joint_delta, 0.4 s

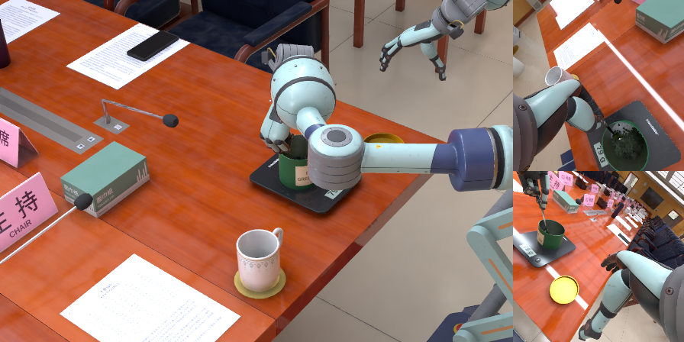R joints 100 40 -89 129 -115 81 -104, 465 -73 965, -1 0 -100, 97 26 -1, 96, tips 15 -21 117, 21 115 119, 4 116 120, -13 115 117. L joints 93 44 -89 90 81 -102 136, 584 262 910, 2 -38 -92, 1 -92 38, 0, tips 16 -41 123, 17 -53 125, 7 -45 63, -10 -44 56. Torso joints 315. Camera -331 1417 2041, 51 -59 -63, -78 -62 -5

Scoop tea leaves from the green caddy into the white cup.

Rt500499500i500500500r500499501 L472522511485545559472501t502483493i502518492r500500500
